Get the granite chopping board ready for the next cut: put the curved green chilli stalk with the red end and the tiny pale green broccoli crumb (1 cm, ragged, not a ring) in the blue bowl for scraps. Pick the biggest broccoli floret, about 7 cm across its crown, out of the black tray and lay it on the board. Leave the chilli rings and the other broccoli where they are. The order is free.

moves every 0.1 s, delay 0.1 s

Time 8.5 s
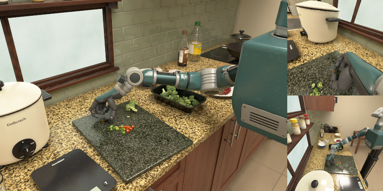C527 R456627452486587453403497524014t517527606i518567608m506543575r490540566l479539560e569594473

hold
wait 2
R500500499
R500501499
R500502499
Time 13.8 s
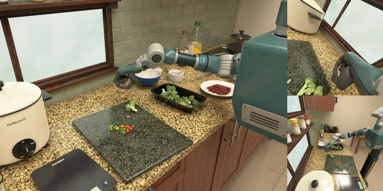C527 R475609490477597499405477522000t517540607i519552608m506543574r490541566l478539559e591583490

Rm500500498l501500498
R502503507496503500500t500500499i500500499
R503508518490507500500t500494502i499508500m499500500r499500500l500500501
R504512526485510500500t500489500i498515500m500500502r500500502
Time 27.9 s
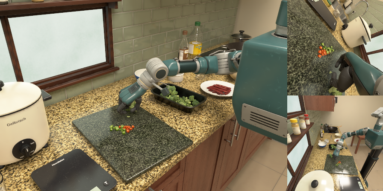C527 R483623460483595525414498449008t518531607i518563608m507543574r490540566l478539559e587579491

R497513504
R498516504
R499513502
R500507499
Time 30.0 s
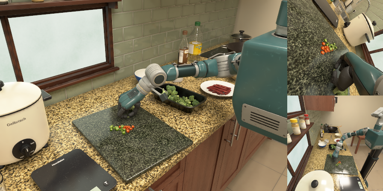C527 R482629462482595525414497449000t517536606i519557607m507543574r490540566l478539559e587582489

Rt500503500i500496500
Rt500503500i500495500
Rt500504500i500501500
Rt500501499i500498499
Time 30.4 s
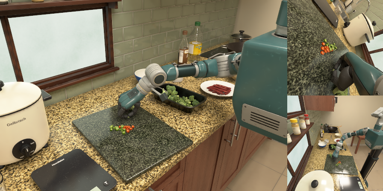C527 R482629462482595525414497449000t517538607i519554608m507543574r490540566l478539559e587582489

R501502499t501502498i501497498m500500497r500500497l501501498
hold
Rm500500497r500500497l501500497
Rm500500497r500500497l500500498
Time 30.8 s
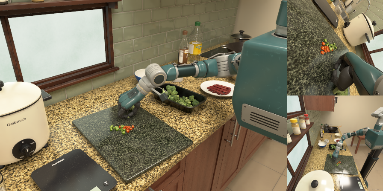C527 R482629462482595525414498449000t518538606i519554607m507543571r490540563l479540557e587582489

hold
Ri500497499m500500497r500501498l500501498
R501500499
R501498499
R501495499m500501499r500501499l500500499
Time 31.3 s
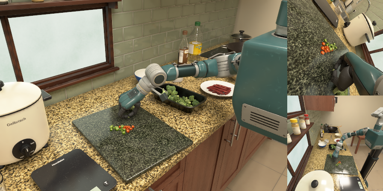C527 R482629462482595525414498449000t518538606i519554607m507544567r490541560l479540555e587582489

R500491498t500502499
R500489498i500498499
R500488499m500500501l500500501
R500489499r500500501
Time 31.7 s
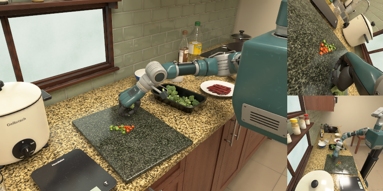C527 R482626462483595525414498449000t518538606i519554607m507544566r490542559l478540554e587581490

hold
hold
hold
R501488505500501501500
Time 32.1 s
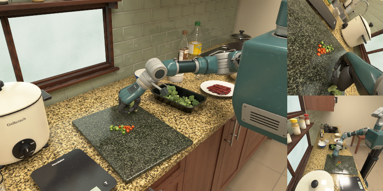C527 R482623462483595525414498449000t518538606i519554607m507544567r490542560l478540555e587580490

R503475513500503503500
R506467526500508505500
R510470536499513506500
R512478547499515508500
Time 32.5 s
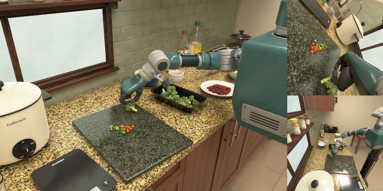C527 R484614470480594527411493456000t518538606i519554607m507544567r490542560l478540555e591577493

R514488552499515509500
R515495554499516508500m500500501
R515498554500516508500
R514498553500516508500
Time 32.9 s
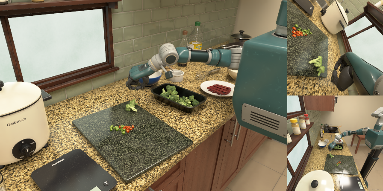C527 R490609491475592530405482477000t518538606i519554608m507544568r490542560l478540555e603576495

R514499553499515508500r500499501e524499501
R514498554499516509500e521499500
R515499554500516509500
R515499553500515508500
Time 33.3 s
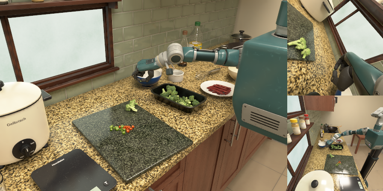C527 R495608514471589534405470498000t518538606i519554608m507544568r490541561l478540555e613576495

R514499554500513507500
R513499554500509505500
R513502553
R509508549
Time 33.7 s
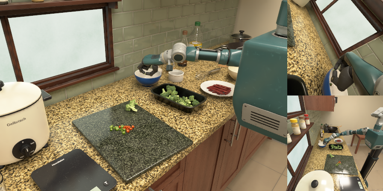C527 R501608537470587538408462513000t518538606i519554608m507544568r490541561l478540555e618576495

R503517542
R497524530
R494526520
R493524510
